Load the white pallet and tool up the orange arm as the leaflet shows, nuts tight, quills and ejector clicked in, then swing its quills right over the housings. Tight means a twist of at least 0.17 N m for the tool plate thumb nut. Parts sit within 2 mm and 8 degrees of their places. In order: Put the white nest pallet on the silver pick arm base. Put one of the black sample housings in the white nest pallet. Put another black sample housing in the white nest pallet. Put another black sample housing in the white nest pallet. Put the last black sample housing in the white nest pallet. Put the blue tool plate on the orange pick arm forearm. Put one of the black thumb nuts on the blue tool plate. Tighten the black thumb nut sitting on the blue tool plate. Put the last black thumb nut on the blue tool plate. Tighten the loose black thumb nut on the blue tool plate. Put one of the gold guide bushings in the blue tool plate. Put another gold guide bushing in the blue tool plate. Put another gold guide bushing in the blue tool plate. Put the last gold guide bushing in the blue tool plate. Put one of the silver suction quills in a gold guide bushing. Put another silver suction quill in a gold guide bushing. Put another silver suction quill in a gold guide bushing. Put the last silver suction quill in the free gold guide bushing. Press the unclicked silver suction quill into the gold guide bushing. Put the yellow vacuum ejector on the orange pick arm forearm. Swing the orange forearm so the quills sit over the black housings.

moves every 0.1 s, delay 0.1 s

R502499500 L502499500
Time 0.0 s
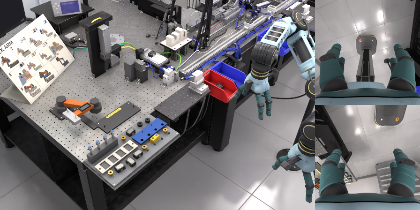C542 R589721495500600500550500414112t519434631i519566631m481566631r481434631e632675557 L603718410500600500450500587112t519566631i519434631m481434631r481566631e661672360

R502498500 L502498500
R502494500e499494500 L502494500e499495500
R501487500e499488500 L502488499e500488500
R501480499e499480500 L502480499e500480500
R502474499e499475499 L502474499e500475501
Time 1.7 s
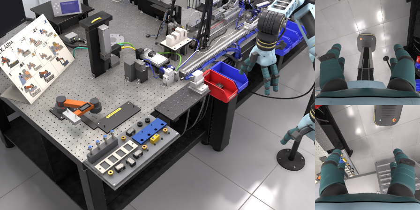C542 R589691495500600500550500414112t519434631i519566631m481566631r481434631e632647557 L603688410500600500450500587112t519566631i519434631m481434631r481566631e661644361

R502472499e499471500 L502472499e499472500
R502471499e499471500 L502470499e500471500
R502470499e499471500 L502470500e500471500
R502471500e500471500 L502471500e499472500
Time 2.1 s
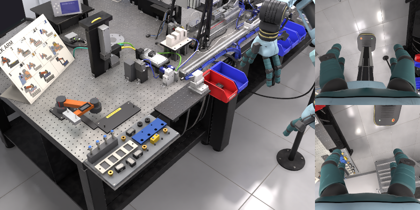C542 R589682495500600500550500414112t519434631i519566631m481566631r481434631e632638557 L603680410500600500450500587112t519566631i519434631m481434631r481566631e661635361

R502474500e500472500 L502475500e499473500
R502480500e500476500 L502481499e499477499
Re499484500 L502488499e499485499
hold
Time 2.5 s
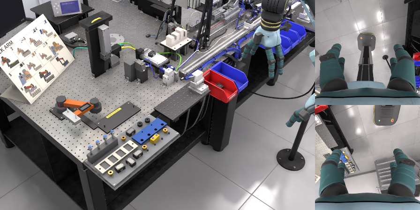C542 R589674495500600500550500414112t519434631i519566631m481566631r481434631e632629557 L603671410500600500450500587112t519566631i519434631m481434631r481566631e661626361

R502497499
hold
hold
hold
hold
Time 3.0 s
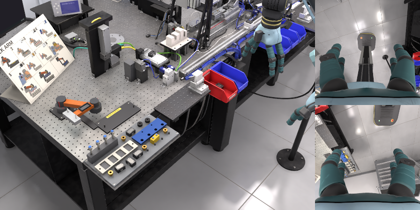C542 R589673495500600500550500414112t519434631i519566631m481566631r481434631e632627557 L603670409500600500450500587112t519566631i519434631m481434631r481566631e661624360

B502501497
B506502491
B510504484
B513505478
B517507472
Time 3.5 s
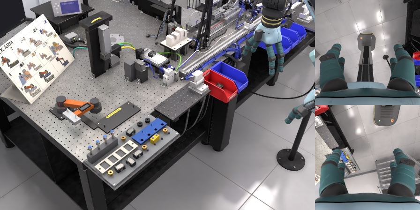C542 R589672496500600500548500412112t519434631i519566631m481566631r481434631e633627557 L601670410500600500452500588112t519566631i519434631m481434631r481566631e657624359

B521508467
B525509461
B528510455
B531511450
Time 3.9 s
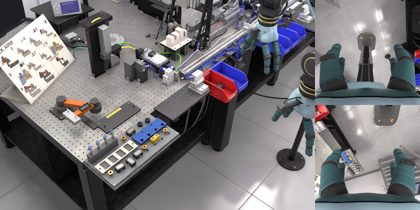C542 R587672499500600500540500408112t519434631i519566631m481566631r481434631e637627555 L590670412500600500461500592112t519566631i519434631m481434631r481566631e642624356

B534512445
B537513441
B540514436
B543514432
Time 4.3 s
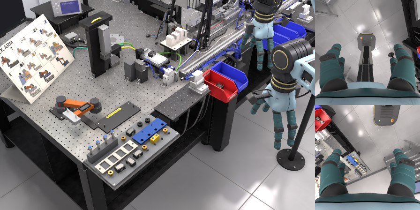C542 R585672505500600500524500403112t519434631i519566631m481566631r481434631e644627552 L575670418500600500476500597112t519566631i519434631m481434631r481566631e616624355

B545515428
B547516425
B549516422
B551516420
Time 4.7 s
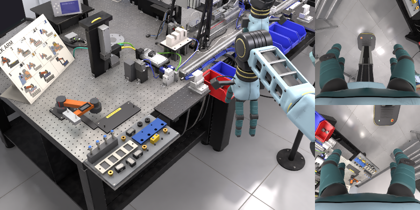C542 R583672512500600500503500400112t519434631i519566631m481566631r481434631e651627546 L555670430500600500497500600112t519566631i519434631m481434631r481566631e583624359

B552517417
B553518415
B554518414
B555517414
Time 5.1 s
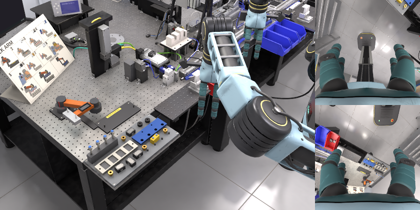C542 R584672521500600500479500402112t519434631i519566631m481566631r481434631e658627537 L537670448500600500522500598112t519566631i519434631m481434631r481566631e546624373

B555517414
B555518414
B554518414
B554517415
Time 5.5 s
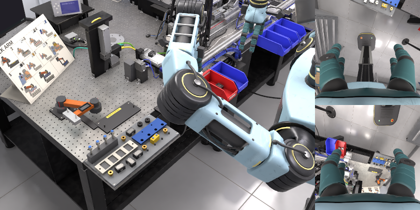C542 R587672530500600500454500411112t519434631i519566631m481566631r481434631e663627527 L522670472500600500546500589112t519566631i519434631m481434631r481566631e512624397

B553516416
B551516418
B550517421
B548516424
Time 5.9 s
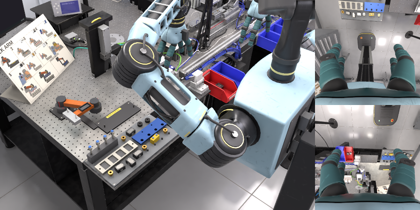C542 R592672538500600500433500425112t519434631i519566631m481566631r481434631e665627516 L515670498500600500567500574112t519566631i519434631m481434631r481566631e486624427

B546515427
B544515430
B541515434
B538513438
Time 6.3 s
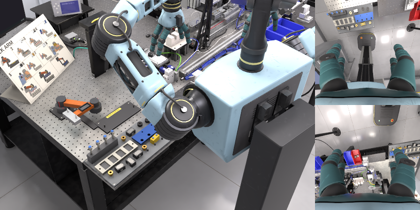C542 R597672543500600500419500442112t519434631i519566631m481566631r481434631e664627506 L513670521500600500582500558112t519566631i519434631m481434631r481566631e470624459

R501499498 B536512443
B533512448
B529511453
B526509458
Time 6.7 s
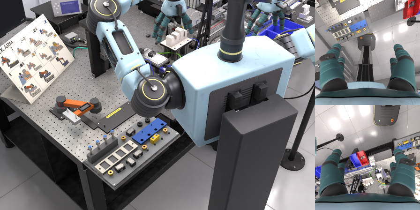C542 R603672547500600500410500457112t519434631i519566631m481566631r481434631e661627498 L516670539500600500590500543112t519566631i519434631m481434631r481566631e463624485

B523508464
B519507470
B515506476
B511504482
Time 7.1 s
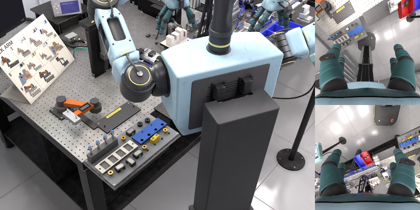C542 R607672549500600500406500467112t519434631i519566631m481566631r481434631e659627494 L520670551500600500595500533112t519566631i519434631m481434631r481566631e461624503

B507503488
B503502494
hold
hold
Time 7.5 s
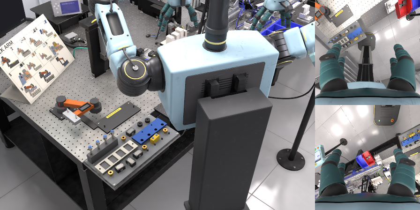C542 R608672549500600500404500471112t519434631i519566631m481566631r481434631e659627492 L521670555500600500596500529112t519566631i519434631m481434631r481566631e460624509

hold
hold
hold
B504503501
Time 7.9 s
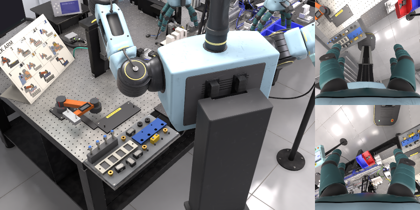C542 R608672549500600500404500471112t519434631i519566631m481566631r481434631e659627492 L521670554500600500596500529112t519566631i519434631m481434631r481566631e460624509

B513508502
B519511503
B516510502
hold
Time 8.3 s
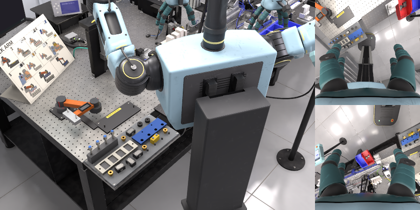C542 R606672551500600500404500470112t519434631i519566631m481566631r481434631e654627497 L519669556500600500596500529112t519566631i519434631m481434631r481566631e456624512

hold
hold
hold
hold
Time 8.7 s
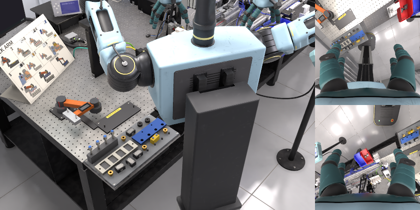C542 R601672555500600500405500470112t519434631i519566631m481566631r481434631e653627497 L514670559500600500596500529112t519566631i519434631m481434631r481566631e454624513

hold
hold
hold
hold
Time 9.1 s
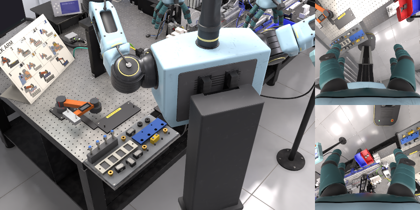C542 R602672554500600500405500470112t519434631i519566631m481566631r481434631e653627498 L515670559500600500596500529112t519566631i519434631m481434631r481566631e454624513

hold
hold
hold
hold
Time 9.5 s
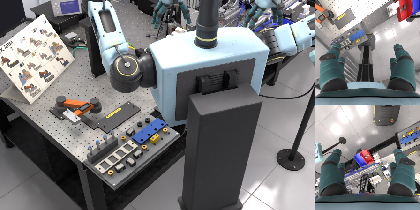C542 R602672554500600500405500470112t519434631i519566631m481566631r481434631e653627497 L515670559500600500596500529112t519566631i519434631m481434631r481566631e454624513

L493508497500495500500t500497500i500504500m500504500r500496500
L489516493500489500500t500488500i500512500m500512500r500488500
L482530487500480500500t500488500i500512500m500512500r500488500
L476542481500472500500t500489500i500511500m500511500r500489500
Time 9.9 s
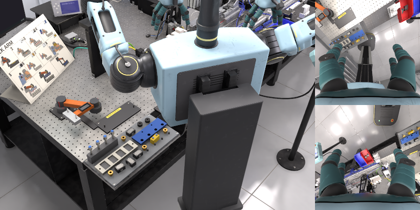C542 R602672555500600500405500470112t519434631i519566631m481566631r481434631e653627498 L514672559500600500594500534107t519561631i519438631m481438631r481562631e453625513

L471551478500467500500t500489500i500511500m500511500r500489500
L468555476500464500500t500489500i500511500m500511500r500489500
L467556475500463500500t500489500i500511500m500511500r500489500
L467556473500463500500t500489500i500511500m500511500r500489500e470512482
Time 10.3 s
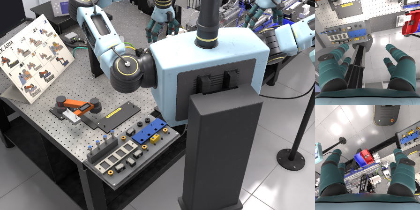C542 R602672554500600500405500470112t519434631i519566631m481566631r481434631e653627498 L506687553500600500578500563078t519546631i519452631m481452631r481548631e443628509

L468556470500464500500t500499500i500506500m500506500r500494500e471512481
L468555468500464500500t500490498i500516498m500516498r500484498e473513481
L469554466499465500500t500496500i500504500m500504500r500496500e474515481
L468553465499465500500t500493499i500509499m500509499r500491499
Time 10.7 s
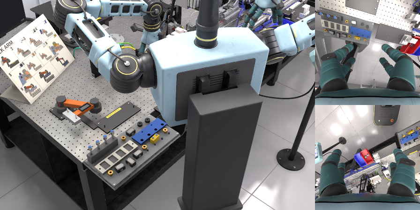C542 R602672554500600500405500470112t519434631i519566631m481566631r481434631e653627498 L495706545500600501546499589058t519538631i519463631m481463631r481537631e433633503

L468551463500466500500t500500501i500498500m500498500r500502500
L469551462500466500500t500501500
L470550460500467500500e474527474
L470549458500468500500e472540468
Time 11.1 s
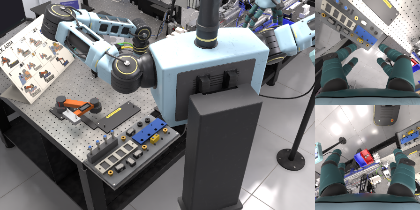C542 R602672554500600500405500470112t519434631i519566631m481566631r481434631e653627498 L485723534500600500508500600049t519533631i519468631m481468631r481532631e424639496

L471548457500468500500e470551459
L471547456500468500500e472555451
L470547455500469500500e479549445
L470547454500469500500e484540441
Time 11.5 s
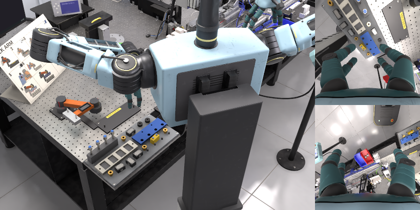C542 R602672554500600500405500470112t519434631i519566631m481566631r481434631e653628498 L475739521501600500472500596052t519534631i519466631m481466631r481534631e415653484

L471547455500470501500e490533443
L473548456500470501500e496526450
L476551462500474502500e499521464
L481554469501480502500e502520479
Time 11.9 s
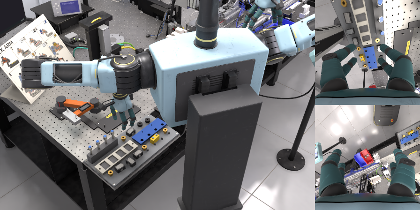C542 R602672554500600500405500470112t519434631i519566631m481566631r481434631e653628498 L466755507501600501441500581052t519534631i519466631m481466631r481534631e411665466

L487556478503488503500
L493555486504494504500
L497547492504498504500
L500536496503499503500
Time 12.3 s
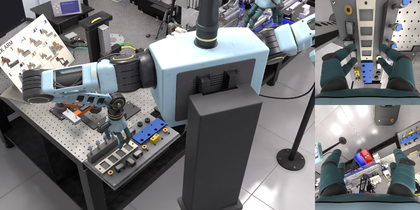C542 R602672554500600500405500470112t519434631i519566631m481566631r481434631e653627498 L460773499497600502428497569052t519534631i519466631m481466631r481534631e411672462

L500522498502500502500
hold
L500504499
hold
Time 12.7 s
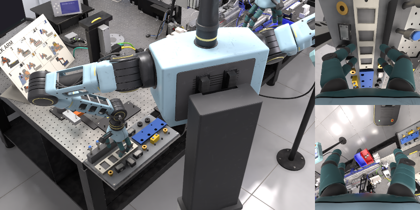C542 R602672554500600500405500470112t519434631i519566631m481566631r481434631e653627498 L460782498495600505427493568052t519534631i519466631m481466631r481534631e413678466

hold
hold
L501504499
L502510498
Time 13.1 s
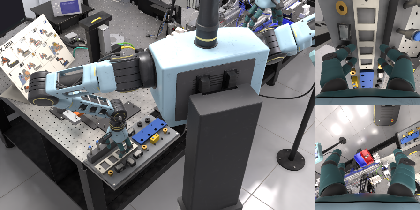C542 R602672554500600500405500470112t519434631i519566631m481566631r481434631e653627498 L460783498495600505427493568052t519534631i519466631m481466631r481534631e413678466

L501519499
L500524499
L500522499
L500517499
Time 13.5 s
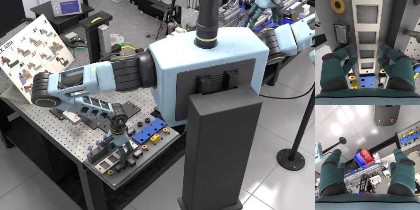C542 R602672554500600500405500470112t519434631i519566631m481566631r481434631e653627498 L460789498494600505427493568052t519534631i519466631m481466631r481534631e414681468

L500510499
L500505499501500500500
Le500500503
Lt500495500i500505500m500505500r500495500
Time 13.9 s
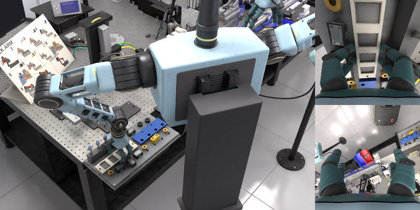C542 R602672554500600500405500470112t519434631i519566631m481566631r481434631e653627498 L461792498494600505427492568052t519534631i519466631m481466631r481534631e416683470

hold
Lt500501500r500500501
Lt500493499i500512498m500512498r500489498
Lt500484496i500525494m500524494r500476494
Lt500477494i500533489m500533489r500466488
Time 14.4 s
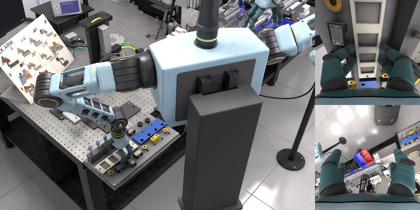C542 R602672554500600500405500470112t519434631i519566631m481566631r481434631e653627498 L461792498495600505427493568049t519533631i519468631m481468631r481533631e416683470

Lt500478494
Li500533489
Lm500533489
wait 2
L499492500
L499482500
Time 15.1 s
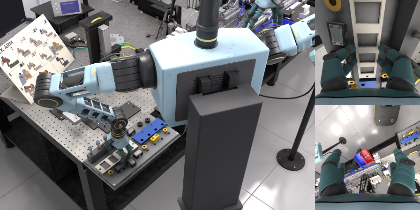C542 R602672554500600500405500470112t519434631i519566631m481566631r481434631e653627498 L461792498495600505427493568046t519531630i519469631m481469631r481531631e416683471

L500463499
L501447500
L502436504
L504433512e492471482
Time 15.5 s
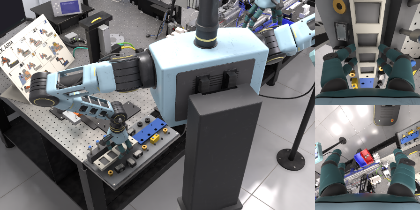C542 R602672554500600500405500470112t519434631i519566631m481566631r481434631e653627498 L460785498495600506427492568046t519531630i519469631m481469631r481531631e413678466

L508441527
L513454543
L517471557
L517485565499500499500
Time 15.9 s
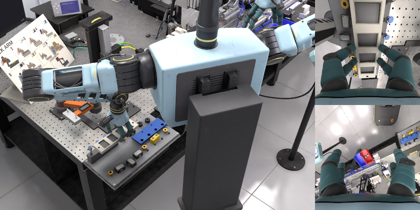C542 R602672554500600500405500470112t519434631i519566631m481566631r481434631e653627498 L462765503495600506427492568046t519531630i519469631m481469631r481531631e411671464

L511495569
L502501569e516503549
L488509565e515503539
L477517560e514504531
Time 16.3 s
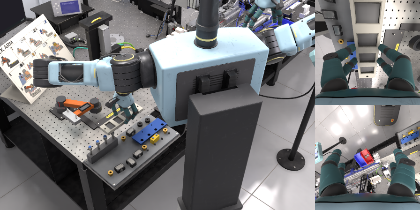C542 R602672554500600500405500470112t519434631i519566631m481566631r481434631e653627498 L466761527495600504427494568046t519531630i519469631m481469631r481531631e415672481

L476530555e518512530
L482540551e523519532
L490548548e530526534
L494549544e534529533
